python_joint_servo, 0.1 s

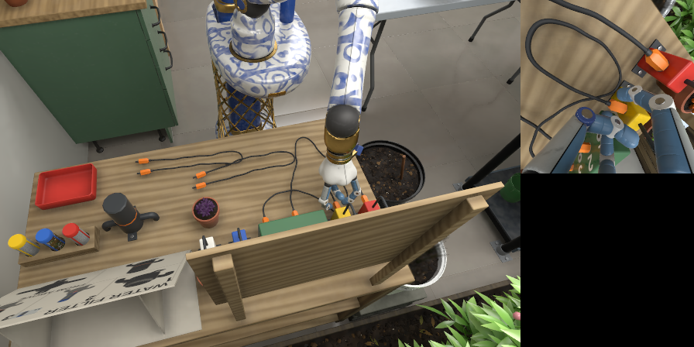R joints -37 53 -41 95 56 35 -34, 626 86 48, 29 2 -96, 96 4 29, 36, tips 0 28 102, 22 12 146, -22 12 147. Torso joints 538. Base. Camera 955 -206 818, -51 13 -85, 25 97 0
arm.servo_j([-0.654, 0.922, -0.713, 1.654, 0.981, 0.610, -0.590])
arm.gripper.move(0.036)
arm.move_thumb(0.000, 0.028, 0.102)
arm.move_index(0.022, 0.012, 0.146)
arm.move_middle(-0.022, 0.012, 0.147)
torso.move(0.538)
base.move(0.000, 0.000, 0.000)

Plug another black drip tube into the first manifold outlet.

arm.servo_j([-0.666, 0.897, -0.728, 1.669, 0.964, 0.621, -0.581])
arm.move_middle(-0.022, 0.012, 0.146)
